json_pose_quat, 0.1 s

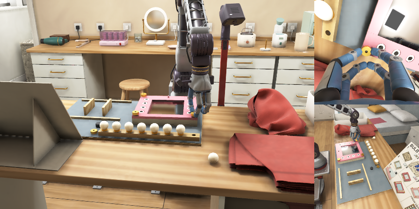R 734 77 868, 0 0 -100, -91 -40 0, 18, tips 19 -17 146, 18 17 147, -18 7 143, -18 -6 143. Base. Camera 1786 86 1314, -92 -15 -37, -15 99 -2
{"arm": {"position": [0.734, 0.077, 0.868], "rotation": [0.002, -0.838, 0.545, 0.001], "gripper": 0.018, "thumb": [0.019, -0.017, 0.146], "index": [0.018, 0.017, 0.147], "middle": [-0.018, 0.007, 0.143], "ring": [-0.018, -0.006, 0.143]}, "base": [0.000, 0.000, 0.000]}

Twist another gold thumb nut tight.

{"arm": {"rotation": [0.002, -0.839, 0.544, 0.001], "gripper": 0.003, "thumb": [0.019, -0.006, 0.142], "index": [0.018, 0.002, 0.141], "middle": [-0.018, 0.001, 0.140], "ring": [-0.018, 0.000, 0.140]}}
